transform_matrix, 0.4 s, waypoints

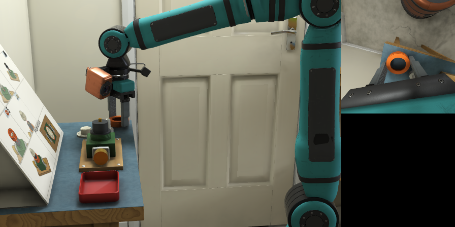R 620 24 899, 0 0 -100, -71 70 0, 59. Camera 245 1360 1344, 16 -94 -30, -99 -16 0
matrix: -0.701 -0.713 0.003 0.620 -0.713 0.701 -0.002 0.024 -0.001 -0.004 -1.000 0.899; gripper: 0.059

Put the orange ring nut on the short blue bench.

matrix: -0.700 -0.714 0.004 0.620 -0.714 0.700 -0.002 0.024 -0.001 -0.004 -1.000 0.896; gripper: 0.074
